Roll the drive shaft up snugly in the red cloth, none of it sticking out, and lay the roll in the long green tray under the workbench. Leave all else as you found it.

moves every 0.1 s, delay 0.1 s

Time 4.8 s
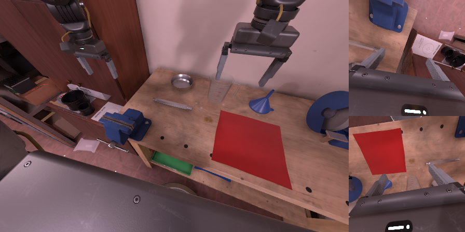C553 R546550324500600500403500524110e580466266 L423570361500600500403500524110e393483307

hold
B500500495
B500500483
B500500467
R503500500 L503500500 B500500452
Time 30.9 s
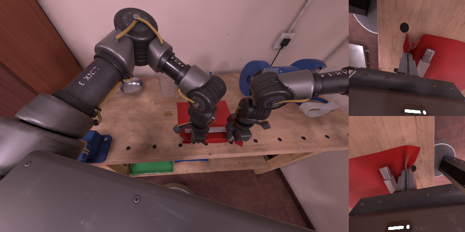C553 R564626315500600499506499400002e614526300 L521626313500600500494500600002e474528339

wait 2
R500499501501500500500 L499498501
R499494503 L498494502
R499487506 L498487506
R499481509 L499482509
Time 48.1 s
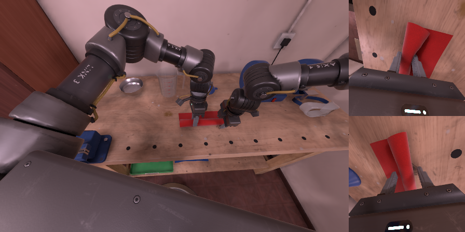C553 R558622337498595532506533406045e610525302 L524622335501594466494534594028e467530342

R500503500506500501500 L501500497484501498500
hold
hold
R500500500
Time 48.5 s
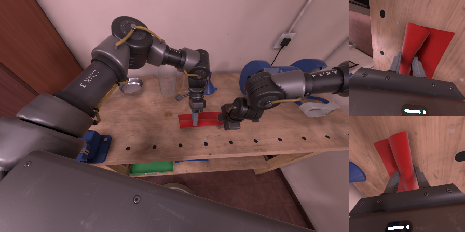C553 R558623337497593538505538407043e611527301 L524622334502589454495546588028e468533342

hold
L500501500
hold
hold
R500501499500500500460
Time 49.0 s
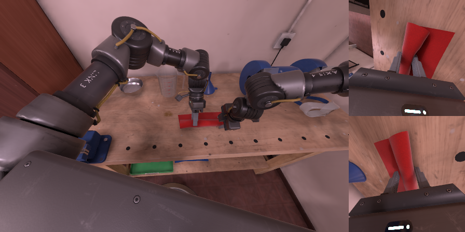C553 R558623337497593537505537407043e611527301 L524622334502588453495547588028e468533342

R500502499500500500460
R500501498500500500460 L500500498
R500500496501500500464 L500500495
R500499490 L501499489500500500500
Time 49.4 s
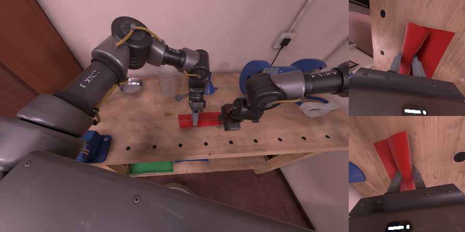C553 R558623336497593538505538408030e611527301 L524622333502588453495547588028e468533342

R501499483e498495499 L501499483500500500515
R501500479 L501499479500500500509
R501501478 L501499478500501500514
R501501481499500500500 L501496483502501500500
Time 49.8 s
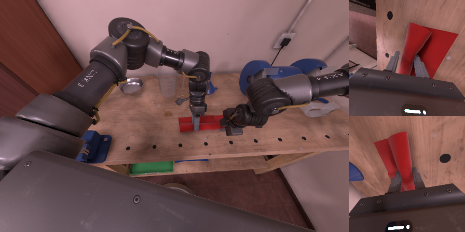C553 R558623329497592538505539408029e612525301 L524622326502588453495547588037e466534343

R501502487498500499500 L501494490505500500517
R501502494492500499500 L500495497515500500500
R500501499483500499500 L499499500526500501500
R500500502471500498500 L500501502537500502500e522471485
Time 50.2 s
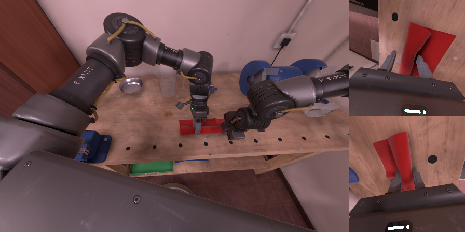C553 R559623325499596528505528404029e611524301 L524620323501596472495528596054e466529342

R500499504463500498500 L501502504542500503500
R501498505459500498500 L500502506540500502500
R500499505460500498500 L500503508534501501489
R498498504467500498500 L500504507523501501500
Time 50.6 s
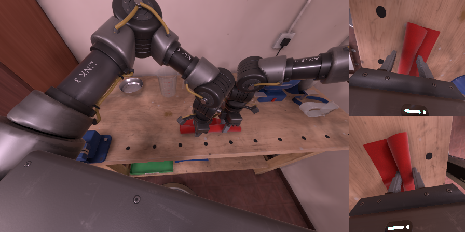C553 R559623327502597474506474404029e597525308 L524621326498597526495474596054e482520333

R497498503477500499515 L499505505513500501460
R498497502488500500508 L499505503506500501460
R500497501496500500512 L499504501502500500490
R501495502502500500500 L500503499500500500490
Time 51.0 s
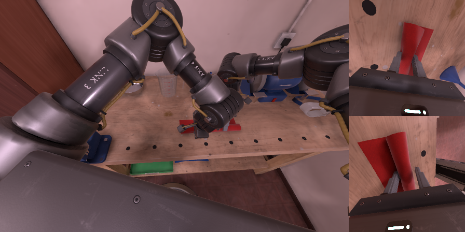C553 R558622328502588453505453412037e585528313 L525623327498593538495462592029e488521329

R501494504506500500517e507490496 L500503500498500500490
R500496504515500500500e528484488 L500503501492500500490
R500499502526500501500 L499502502483500500500
R500502503537500502500 L499502503471500499500e454508528
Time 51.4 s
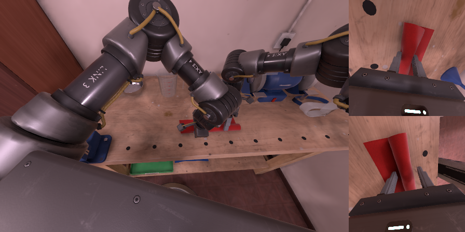C553 R559620329502596472506472404054e595524309 L524623328498596529495471596029e483521332

R500502505543500503500 L500501504462500498500
R498502507541500503500 L500501505457500497500
R498502508534500503489 L499500506458500497500
R499504507523500502500 L499500505465500498500
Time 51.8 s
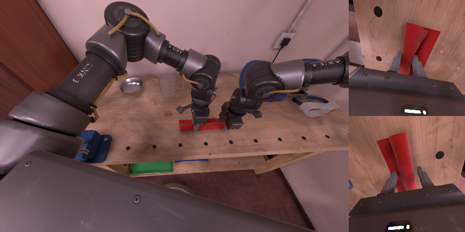C553 R558621332499596527506527404050e610523301 L524622329501597475494525597029e467529342

R500505505513500501460 L500500503475500498514
R500504503506500500460 L501499501487500499508
R500504501502500500490 L500497501
R500504501500500500490 L500495502501500500500
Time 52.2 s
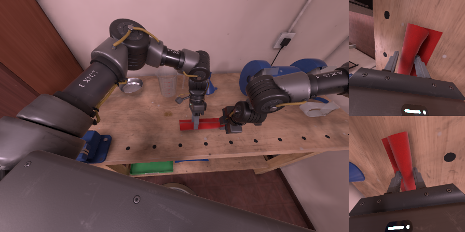C553 R558622333498592538505539408032e611526301 L524622330502589454495546588039e467534343

R501504501498500500490e497499501 L500493505505500500515
R500504502491500499500 L501495504515500500500e496482498
R500503503483500498500 L500499503526500501500e500476495
R501503504472500498500 L500502503537500502500
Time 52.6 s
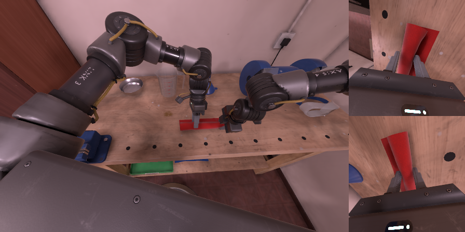C553 R558623333498596528506528404032e610524302 L524620332501596472495528596053e466528342

R501502505463500498500 L500503505542500502500
R501501505458500497500 L500502506540500502500
R500502505459500497500e432509529 L500503508534501502489
R500501504467500498500e430511525 L500504508523501501500
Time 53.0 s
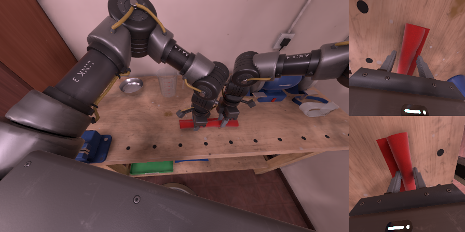C553 R558622335502597475506475403032e592525310 L524621334498597526495474597054e478521335

R499501504475500499514 L500505506514500501460
R499500503486500499505 L500505503506500501460
R499499502495500500508 L500505500502500500461
R500496502501500500500 L500503500500500500500
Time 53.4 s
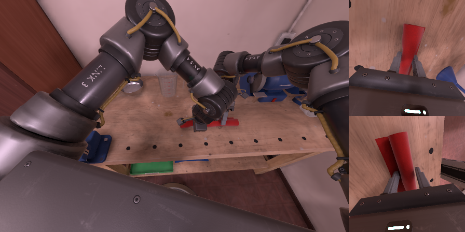C553 R558622336503588453505453412037e574529315 L524623335498593538495462592028e484521331

R500494503505500500517
R500495503514500500500 L500502501492500500500
R500498503525500501500 L500502502484500500500
R500501504536500502500 L500501504472500499500e461507522
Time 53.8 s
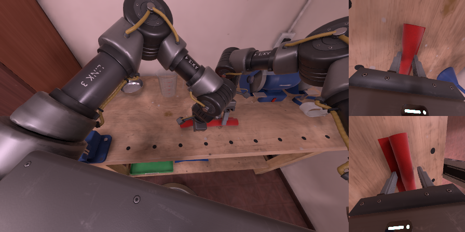C553 R558620337503596470506470405054e587524311 L524623335498596529495471596028e480522334

R500502506543500503500 L500500505463499498500e458513523
R498502506542500504500 L499500506458499497500e466521520
R497502507535500503489 L499499506458500497500
R499504507524500502500 L500499505465500497500
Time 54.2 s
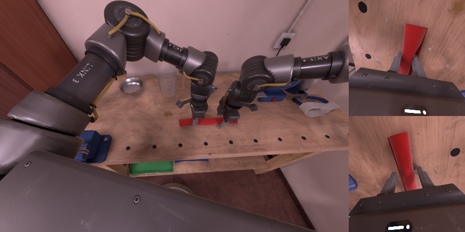C553 R558621340499597526506526403054e607523303 L524622337500597476494524597028e468529342

R500505505514500501500 L500499503474500498500
R501504503 L500500501486500499500
R500502501502499500500 L501500500494500499500
hold
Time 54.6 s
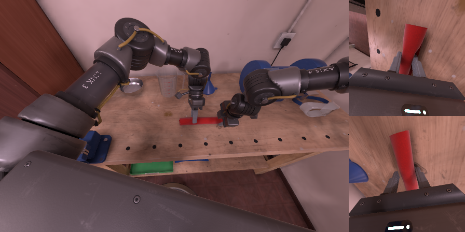C553 R558623341498593538505538408043e609525302 L524622338502588453494547588028e470534342

R499500499500500500500 L500500500
hold
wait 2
L500502500
R501499500500500500504 L500503500500500500527
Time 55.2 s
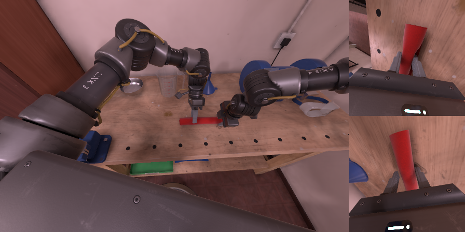C553 R558623341498593538505538408043e610526302 L524622338502588453495547588028e470534342

R504493499496500500500 L500502500
R509486498492500499508e503483493 L501499500501500500531
R516474494486500499500e504474488 L507496500505500500500
R522467486482500499500e508470483 L514496501510500500517
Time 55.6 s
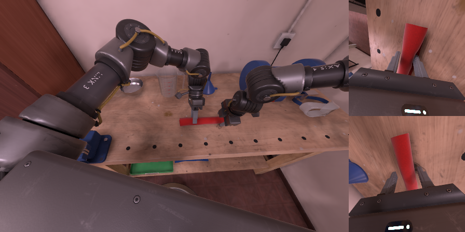C553 R560619340498595531506531405055e611520299 L524621338502589454495546588050e470533341

R525466469485500499500 L523499501517500501500
R527470451489500499500 L530501502524500501500
R528472440492500500500 L532503501528500502500
R528473438492500500500e531478459 L529505501527501501500
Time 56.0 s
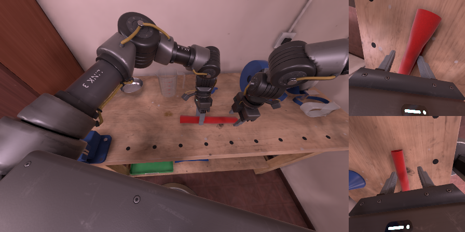C553 R570605326499599512506512401055e620509287 L534621339501598478494522597060e479529336

R526476442492500499500 L519508501518501501500
R522478449493500499500 L508510502508500500460
R516484462494500500500 L502508502502499500460
R510490475496500500500 L500503501501500500460
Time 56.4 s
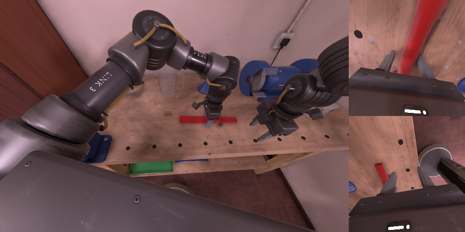C553 R580596304500600504506504400055e630503272 L540625340499600500495500600053e485530333

R505495488 L500500500500500500460
R502498495 L500500500500500500490
L500500500500500500490
L499500500500500500490
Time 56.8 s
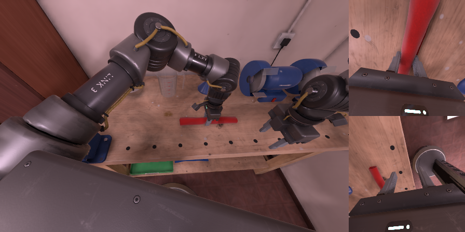C553 R582594299499600501506501400055e632503269 L541625340499600500494500600032e485530333

L500499500500500500490
L500500500
hold
hold
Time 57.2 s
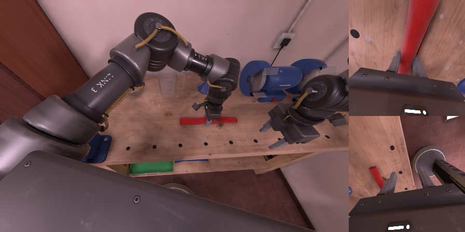C553 R582594299500600501506501400055e632503269 L541625340499600500494500600032e485530333

hold
L500492500
L499482500
L497471499e493476497
L492463497
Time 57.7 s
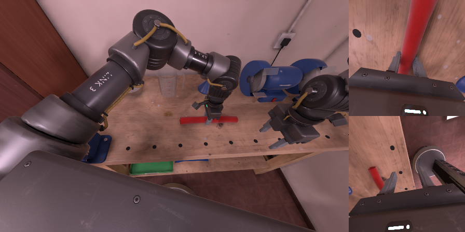C553 R582594299500600501506501400055e632503269 L540621339499600500494500600032e484525332

L479462495
L464465493
L451468490
L444469489e444473510
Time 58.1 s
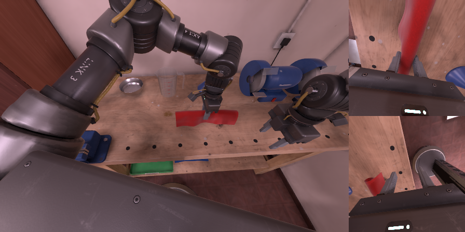C553 R582594299499600501506501400055e632503269 L530607337500600501494499600032e470513336

L441470487499500500500e441473506
L441470487e440475502
L441471487500500500500e440477498
L442471487e440479494
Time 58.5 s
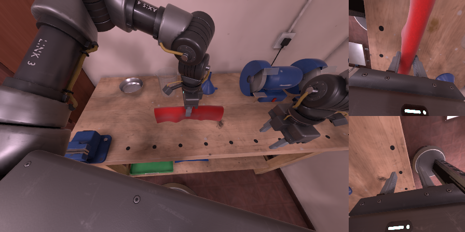C553 R582594299499600501506501400055e632503269 L507595332500600500494500600032e446503337

L443472487e441480490
L448475488e446483487
L461481491e458488488
L475487494e474493491
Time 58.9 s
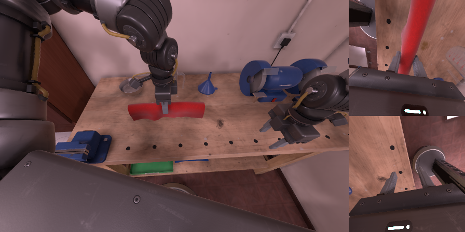C553 R582594299500600501506501400055e632503269 L485584328501600501494499600032e424497332

L489493498e488496495
Le496498498
hold
L500499499
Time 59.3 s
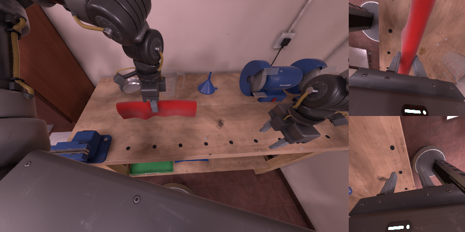C553 R582594299500600501506501400055e632503269 L481582327500600500494500600032e421496331

hold
hold
hold
hold
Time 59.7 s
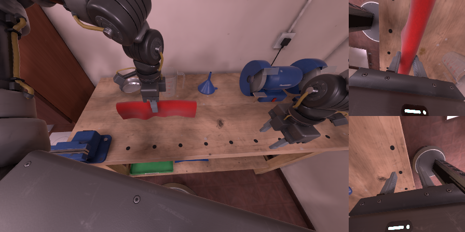C553 R582594299500600501506501400055e632502269 L481582327500600500494500600032e421496331

hold
L500499500
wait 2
B498500501
B496500503
B495500505
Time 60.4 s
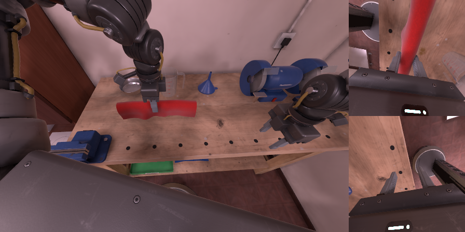C553 R582594299500600501506501400055e632502269 L481582327500600500494500600032e421496331

B493500506
B492500506
B491500506
B491500507
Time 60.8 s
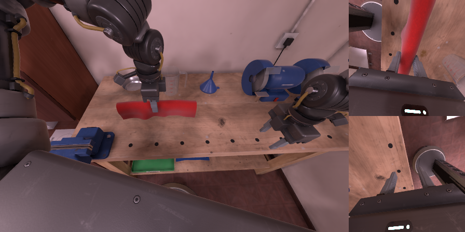C553 R582594299500600501506501400055e632503269 L481582327500600500494500600032e421496331

B490500508
B489500508
B489500508
B490500507
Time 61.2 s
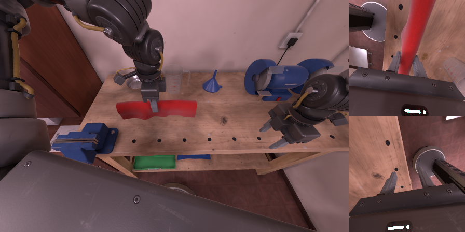C553 R582594299500600501506501400055e632503269 L481582327500600500494500600032e421496331

B491500507
B492500506
B493500505
B494500504
